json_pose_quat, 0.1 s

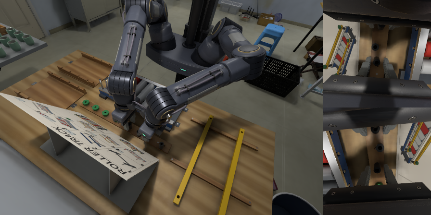R 634 25 839, 0 0 -100, 100 3 0, 34. L 635 117 840, 0 -20 -98, -100 -2 1, 32. Camera 878 279 1372, -57 -27 -77, -50 86 7
{"right": {"position": [0.634, 0.025, 0.839], "rotation": [0.001, 0.698, 0.716, -0.001], "gripper": 0.034}, "left": {"position": [0.635, 0.117, 0.840], "rotation": [0.073, 0.710, -0.696, 0.070], "gripper": 0.032}}

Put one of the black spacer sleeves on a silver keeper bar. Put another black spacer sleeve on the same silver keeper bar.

{"right": {"position": [0.634, 0.024, 0.829], "rotation": [0.001, 0.698, 0.716, 0.000]}, "left": {"position": [0.635, 0.117, 0.831], "rotation": [0.072, 0.711, -0.696, 0.070]}}
